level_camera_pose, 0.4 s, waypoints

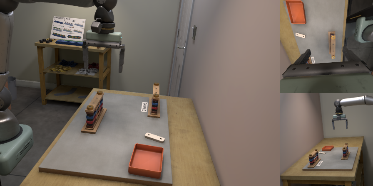R -108 229 775, 0 100 0, -100 0 5, 110. Base. Camera 501, 3 38 93, 100 -8 0
R473557444500600500400500505110 B500500500

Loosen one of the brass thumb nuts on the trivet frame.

R471557443500600500406500534087
